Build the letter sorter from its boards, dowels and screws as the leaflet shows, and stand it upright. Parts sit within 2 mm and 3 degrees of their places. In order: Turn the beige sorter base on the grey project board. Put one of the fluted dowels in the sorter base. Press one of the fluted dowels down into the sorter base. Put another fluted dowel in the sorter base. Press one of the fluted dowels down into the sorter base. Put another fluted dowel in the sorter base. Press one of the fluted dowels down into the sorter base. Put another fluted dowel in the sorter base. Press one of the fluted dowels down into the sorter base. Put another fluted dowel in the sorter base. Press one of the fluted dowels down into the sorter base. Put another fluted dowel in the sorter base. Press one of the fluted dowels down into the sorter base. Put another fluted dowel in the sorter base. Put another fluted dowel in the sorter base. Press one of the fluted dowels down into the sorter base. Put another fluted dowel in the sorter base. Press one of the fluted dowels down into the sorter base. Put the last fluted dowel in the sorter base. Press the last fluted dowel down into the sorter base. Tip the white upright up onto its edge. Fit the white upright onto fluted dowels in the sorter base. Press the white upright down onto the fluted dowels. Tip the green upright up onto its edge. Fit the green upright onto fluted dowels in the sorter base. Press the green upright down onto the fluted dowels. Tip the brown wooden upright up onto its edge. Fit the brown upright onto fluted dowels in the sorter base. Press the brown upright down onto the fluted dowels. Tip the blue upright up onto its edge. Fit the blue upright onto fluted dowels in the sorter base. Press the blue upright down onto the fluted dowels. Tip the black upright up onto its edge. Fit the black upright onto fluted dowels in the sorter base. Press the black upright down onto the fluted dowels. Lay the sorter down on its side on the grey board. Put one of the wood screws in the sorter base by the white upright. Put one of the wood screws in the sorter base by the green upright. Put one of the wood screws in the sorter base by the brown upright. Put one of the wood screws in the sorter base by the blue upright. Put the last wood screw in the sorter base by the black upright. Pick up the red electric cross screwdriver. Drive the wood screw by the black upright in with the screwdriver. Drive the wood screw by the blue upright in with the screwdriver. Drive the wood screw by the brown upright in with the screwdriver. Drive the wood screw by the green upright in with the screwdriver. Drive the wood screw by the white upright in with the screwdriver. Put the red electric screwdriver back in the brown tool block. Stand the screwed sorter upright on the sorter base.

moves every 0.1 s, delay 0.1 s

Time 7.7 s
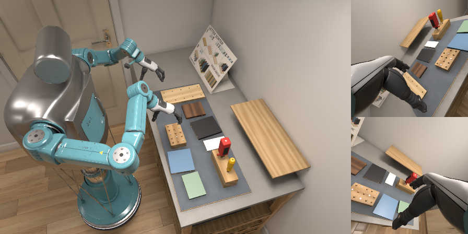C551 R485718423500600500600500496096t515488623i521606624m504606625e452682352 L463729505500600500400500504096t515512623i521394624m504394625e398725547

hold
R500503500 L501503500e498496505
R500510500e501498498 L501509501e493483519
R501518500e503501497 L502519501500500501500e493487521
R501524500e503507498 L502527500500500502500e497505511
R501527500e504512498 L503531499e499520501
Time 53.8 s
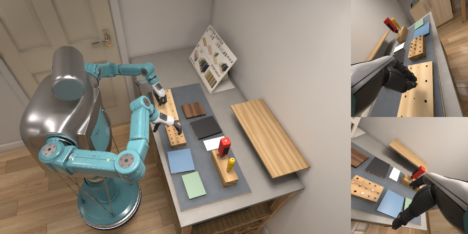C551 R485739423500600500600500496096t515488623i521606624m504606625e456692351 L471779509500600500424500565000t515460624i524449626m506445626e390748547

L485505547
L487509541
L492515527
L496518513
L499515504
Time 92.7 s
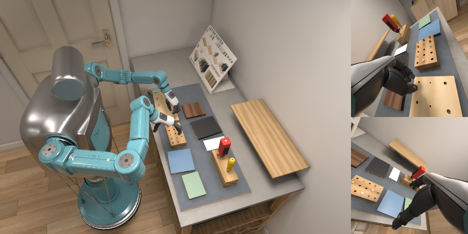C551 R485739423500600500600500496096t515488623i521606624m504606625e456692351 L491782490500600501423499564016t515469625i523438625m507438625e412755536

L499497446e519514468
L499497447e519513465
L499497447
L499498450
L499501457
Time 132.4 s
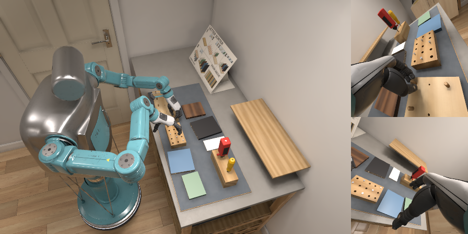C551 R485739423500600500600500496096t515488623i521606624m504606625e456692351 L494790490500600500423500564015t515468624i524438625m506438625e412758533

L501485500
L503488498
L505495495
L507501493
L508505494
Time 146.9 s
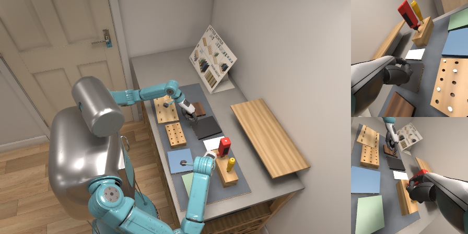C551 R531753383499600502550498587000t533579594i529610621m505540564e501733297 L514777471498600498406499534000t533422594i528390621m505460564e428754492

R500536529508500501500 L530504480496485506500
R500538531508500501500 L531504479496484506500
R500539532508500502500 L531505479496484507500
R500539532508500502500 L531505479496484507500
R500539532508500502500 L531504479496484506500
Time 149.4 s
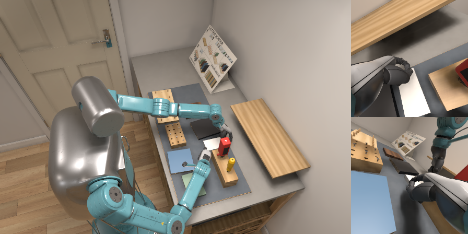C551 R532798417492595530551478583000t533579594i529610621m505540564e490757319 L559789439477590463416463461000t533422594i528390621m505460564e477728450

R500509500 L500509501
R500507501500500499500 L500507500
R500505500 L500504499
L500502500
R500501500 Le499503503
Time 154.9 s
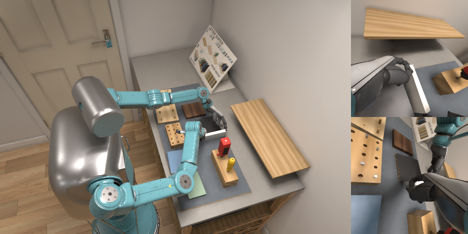C551 R530783434506597477549517585000t533579594i528609621m505540564e500734353 L553782457489561422410461482000t533422594i529390621m505460564e467736472

hold
R502500502i498506498 L498501501i499508503
R501500504e501495505 L497501504
R500500506i498507498e501493506 L497501506
R500500507e500493506 L497501507
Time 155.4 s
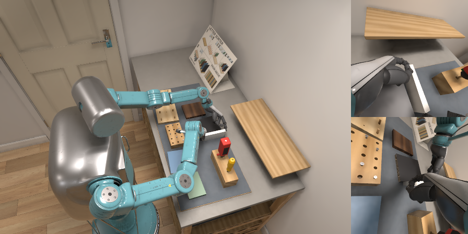C551 R529783434506597477549517585000t533579594i529609621m505540564e500733354 L552782458489561422410461482000t533422594i529389621m505460564e466736472

R501499505e500495505 Li498510504
Ri497507497
Ri497506497 L498502500i498509503
Li498508503
Ri497507497
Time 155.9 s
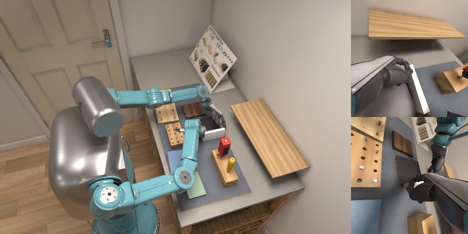C551 R529783436506597477549518585000t533579594i529610622m505540564e500731356 L552782460489561422410461482000t533422594i529390622m505460564e466735473

Ri497506497 Li498507502
Li498508503
R501500500e501497500 L500501500i498508502
R500500500i497505498e503495499
R499500499e503494499 L501501500i499508502
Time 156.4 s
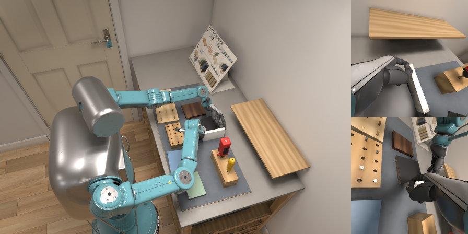C551 R529783436506597477549518585000t533579594i529611621m505540564e500731356 L552782460489561422410461482000t533422594i528389621m505460564e467735473

R499500499e503495498 L501502500i499509502
R499499499i498503499e503495499 L502500500
R499500499i498502499e503495499 L502501500
R499500499e503494499 L503501501i499506502
R496500499i499501500e502496498 Li500505501
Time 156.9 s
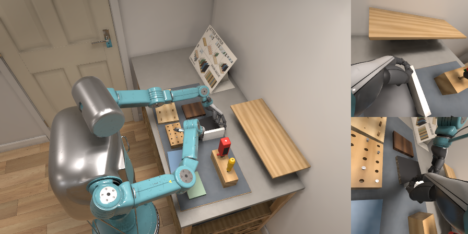C551 R528783436506597477550517585000t533579594i528612620m505540564e502728355 L553782460489561422410460482000t533422594i528395622m505460564e469731472

R493499498 L501500500i500503501e511480494
R492499498 Le510480494
Ri501498501 L501499499500500500500i501495499
Ri502497501 Li501493498
R500500500 Li501493498
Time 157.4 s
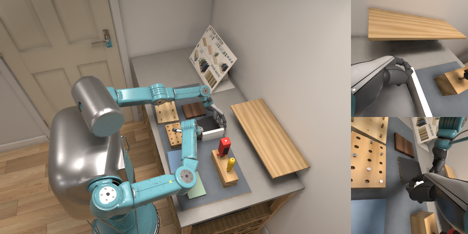C551 R525783435506597477550517585000t533579594i527613621m505540564e503727354 L554782460489561422410460482000t533422594i528397623m505460564e473723469

hold
R500499500 L500499501
R500495500 L501495501e496510504
R500491500e504491500 L501490500e490521508
R500489500e505487500 L500485500
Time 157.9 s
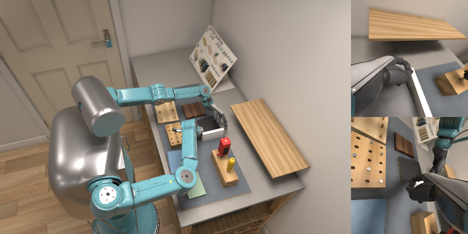C551 R525782435506597477550517585000t533579594i529610621m505540564e503727353 L554781460489561422410460482000t533422594i529390621m505460564e472725470

R500489500e504487500 L499481499
R500492500 L499482499
L499486499
L500492500
hold
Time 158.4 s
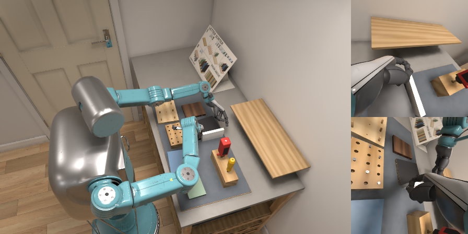C551 R525777435506597477550517585000t533579594i529610621m505540564e504722353 L554773460489561422410460482000t533422594i529390621m505460564e468731473

L500499500
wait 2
Lt500501502
Lt499514515i498501501m500501510
Lt494541529i495502502m500493536
Lt489568528i493503502m499464555
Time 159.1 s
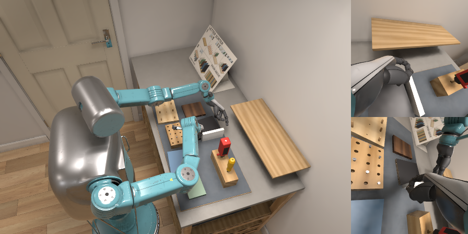C551 R525777435506597477550517585000t533579594i529610621m505540564e504722353 L554772460489561422410460482000t533425599i528390622m505461567e468731474

Lt485573514i495503502m497442547
Lt487552500m498449523
Lm501469504
Lm501484499
hold
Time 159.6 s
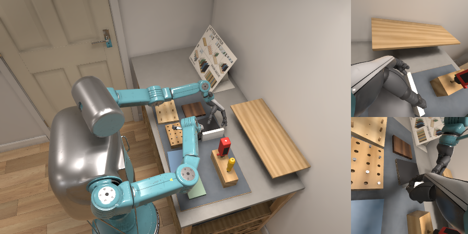C551 R525777435506597477550517585000t533579594i529610621m505540564e504722353 L554772460489561422410460482096t516509624i522394624m503403626e468731474

hold
Rt500496505i499499501m500500502
Rt498478521i497498502m500497515
Rt492450531i495497502m500516546
Rt487426524i494496502m499544556
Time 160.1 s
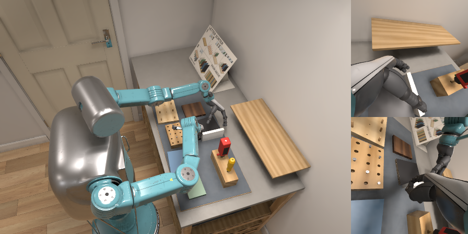C551 R525777435506597477550517585000t533572602i528610622m505538568e504722353 L554772460489561422410460482096t515512623i522394624m504394625e468731474

Rt485432508m499565540
Rt489457498m499551515
Rt494481496m500527501
hold
Rm500503500
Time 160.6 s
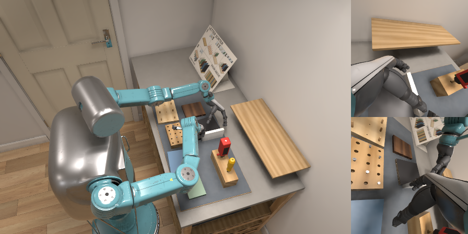C551 R525777435506597477550517585096t516490624i522606624m504603626e504722353 L554772460489561422410460482096t515512623i522394624m504394625e468731474

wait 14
R500500499t500503501i499497501 Lt500497501i499503501m500501500
R502500493501498500500t500510501i499491501m500494500 L500500500501502499500t500490501i499510501m500507500
R505499484501495501500t500515501i500486501m500488500 L500500499503505497500t500485501i500515501m500512500
R509498471503492502500t500512500i500488500m500489500 L500500498505508494500t500488500i500512500m500513500
R512496461504489503500t500510500i500489500m500489500 L500500497507511492500t500489500i500511500m500513500
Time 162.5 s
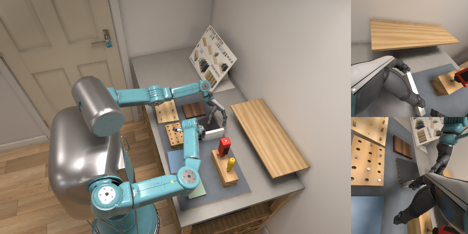C551 R526777432507597478547517587085t515498625i521596626m504600626e506722349 L554772460487563423409462484084t516502625i521405626m504401625e469731473

R513496453505486503500t500512500i500489500m500488500 L499500497508513491500t500488500i500512500m500512500
R514496450505485504500t500513500i500489500m500488500 L499499497509514491500t500487500i500512500m500512500
R515496448505485504500t500511500i500489500m500488500e502498443 L499499497509514491500t500499500i501500500m500501500
R516495448505485504500t500510500i500488500m500488500e498496447 L499499497509514490500t500499500i500500499m500501500
R516495448505485504500t500508500i500494500m500488500e495497452 L499500497508514490500t500498500i500503500m500504500
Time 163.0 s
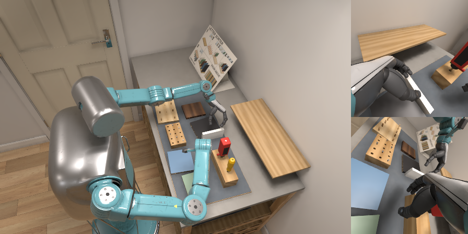C551 R533775409506599488524510597048t515516625i521578626m504581626e510724321 L553772459482575437402479502051t515486625i521421626m504418625e469730473

R516496449505485504500t500502500i500495500m500494500 L498500497508514491500m500505500
R515496452505486504500t500503500m500496500 L498499497509515491500t500496500m500505500
R514497456504487503500t500509498i500492498m500497499 L498499497509515490500m500501500
R510498467503490502500t500502500i500499500m500499500 L498500497509514490500t500499500m500502500
R506499478502493502500i500502500 L498501497508514491500t500498500i500502500m500501500
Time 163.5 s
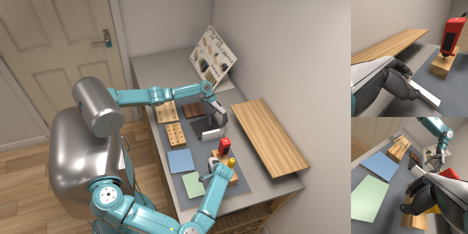C551 R541773383502600498498502600028t515525624i521568625m504569625e506723299 L552772458483588455404494526045t515483625i521423625m504423625e469731473

R503499489 L498501497508514491500t499500500i500501500
L498500497508514490500
L498500497509514490500i500499500
L498500497509514491500
L498500496509514491500
